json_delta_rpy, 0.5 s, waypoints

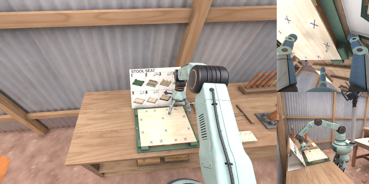R 507 -117 839, -43 0 -90, 45 -87 -21, 142, tips 0 -82 146, 69 40 147, -71 41 146. Base. Head -5 48. Camera 47 203 1564, 67 -6 -74, -9 -100 0

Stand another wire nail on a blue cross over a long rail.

{"arm": {"position": {"x": -1.6, "y": 0.4, "z": -5.5}, "thumb": {"thumb_x": 0.0, "thumb_y": 0.7, "thumb_z": 0.3}, "index": {"index_x": 2.8, "index_y": 1.9, "index_z": -1.9}, "middle": {"middle_x": 0.1, "middle_y": -0.2, "middle_z": 0.1}}, "base": {"forward": 0.0, "left": 0.3, "turn_left": 0.0}}
